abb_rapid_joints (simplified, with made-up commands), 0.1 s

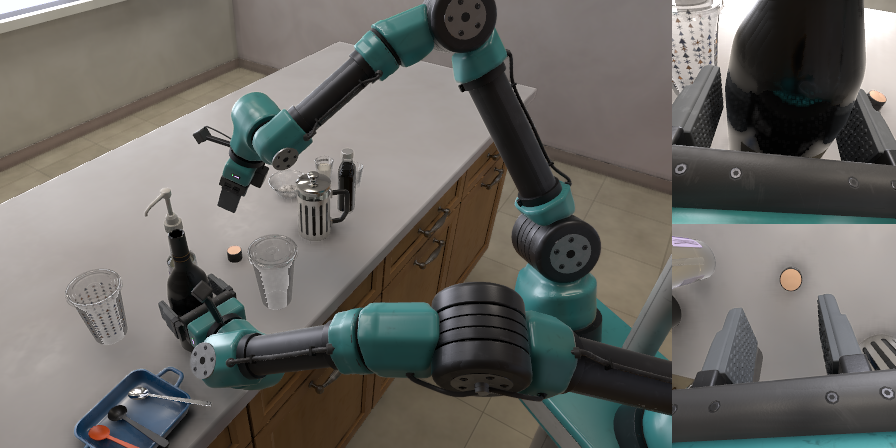R joints 18 17 106 -42 36 -136, 569 -553 173, 31 -20 -93, -57 -82 -1, 50. L joints -29 72 59 110 41 42, 705 -365 108, 33 -94 0, -94 -33 0, 88. Camera 740 334 783, -33 -72 -61, -91 41 1
T_ROB_R: MoveAbsJ [17.7,16.6,106.1,-42.0,35.7,-135.7], v10, fine, tool0;
T_ROB_R: g_MoveTo 49.9;
T_ROB_L: MoveAbsJ [-28.6,71.9,58.7,109.7,40.8,42.2], v10, fine, tool0;
T_ROB_L: g_MoveTo 87.8;

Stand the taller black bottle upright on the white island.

T_ROB_L: MoveAbsJ [-28.7,71.9,58.7,109.6,40.7,42.4], v10, fine, tool0;
T_ROB_L: g_MoveTo 94.0;
